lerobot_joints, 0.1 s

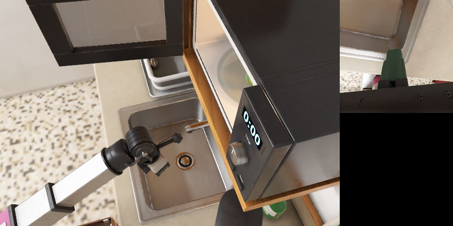R joints -11 114 120 175 -8 -102 -18, 731 122 1087, 24 -10 -97, 42 -89 19, 0. Camera 699 -285 2014, 11 55 -83, 97 -25 -4
{"j1.pos": -10.5, "j2.pos": 114.4, "j3.pos": 119.9, "j4.pos": 174.9, "j5.pos": -8.1, "j6.pos": -101.5, "j7.pos": -18.1, "grip.pos": 0}

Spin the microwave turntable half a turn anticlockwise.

{"j1.pos": -12.3, "j2.pos": 118.2, "j3.pos": 108.5, "j4.pos": 162.8, "j5.pos": -9.9, "j6.pos": -100.3, "j7.pos": -23.7, "grip.pos": 0}
